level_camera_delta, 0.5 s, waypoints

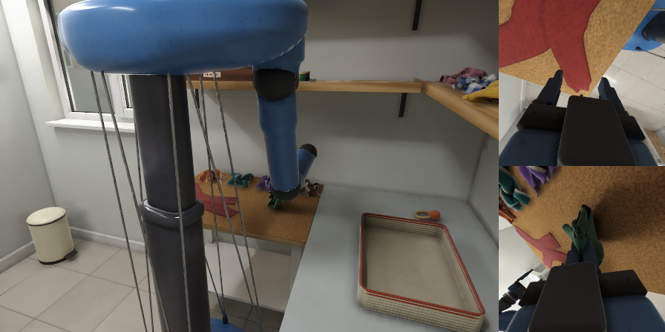R 141 573 1262, -43 85 32, 69 53 -50, 11. L -332 562 1264, -1 100 0, -10 -1 -100, 70. Base. Camera 1460, -1 35 94, 100 2 0

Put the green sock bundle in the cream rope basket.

R603444414499546501496 L500500500 B500500500
